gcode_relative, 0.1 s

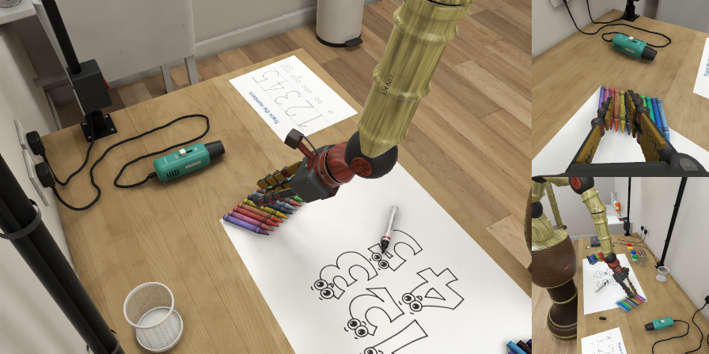R 683 101 65, 69 -11 -71, -15 -99 0, 26. Camera 455 704 835, 24 -62 -74, -95 -31 -4

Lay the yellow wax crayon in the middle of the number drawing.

G91 G1 X0.6 Y2.7 Z-1.4
